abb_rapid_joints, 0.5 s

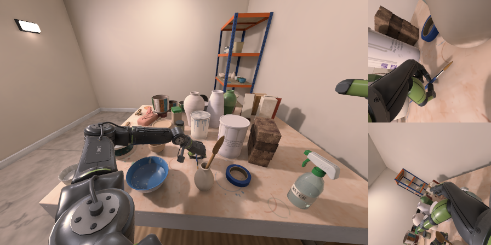R joints 116 31 -59 138 -131 88 -6, 343 30 490, 40 92 3, 92 -40 -6, 96, tips 15 -12 123, 21 106 124, 4 106 125, -13 107 122, -28 104 102. L joints 79 83 -93 105 80 -36 -24, 479 411 13, 23 25 -94, -74 68 0, 2, tips 18 -32 106, 19 -52 108, 6 -45 64, -10 -42 57, -22 -41 52. Torso joints 324. Camera 81 71 521, 58 66 -47, 75 -66 0
T_ROB_R: MoveAbsJ [115.5,31.1,-58.7,137.9,-130.8,88.3,-5.7], vmax, fine, tool0;
T_ROB_R: g_MoveTo 96.0;
T_ROB_R: Set_thumb [14.9,-12.0,123.1];
T_ROB_R: Set_index [21.1,105.6,124.2];
T_ROB_R: Set_middle [3.9,106.3,125.3];
T_ROB_R: Set_ring [-12.5,106.7,121.6];
T_ROB_R: Set_little [-28.1,104.4,102.2];
T_ROB_L: MoveAbsJ [78.9,83.5,-92.8,105.5,79.7,-35.9,-23.7], vmax, fine, tool0;
T_ROB_L: g_MoveTo 1.6;
T_ROB_L: Set_thumb [17.8,-32.0,105.9];
T_ROB_L: Set_index [19.0,-52.4,107.6];
T_ROB_L: Set_middle [6.5,-44.8,64.3];
T_ROB_L: Set_ring [-10.2,-41.6,57.5];
T_ROB_L: Set_little [-21.7,-41.3,51.9];
Set_torso [323.9];

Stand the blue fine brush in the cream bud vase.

T_ROB_R: MoveAbsJ [115.5,31.2,-58.6,138.0,-130.8,88.2,-5.7], vmax, fine, tool0;
T_ROB_L: MoveAbsJ [83.9,85.1,-85.7,102.1,98.4,-47.6,-22.3], vmax, fine, tool0;
T_ROB_L: g_MoveTo 0.0;
T_ROB_L: Set_thumb [17.3,-32.5,105.4];
T_ROB_L: Set_index [19.4,-49.9,105.7];
T_ROB_L: Set_middle [6.5,-43.8,66.9];
T_ROB_L: Set_ring [-10.2,-41.6,59.0];
T_ROB_L: Set_little [-21.2,-40.8,53.4];
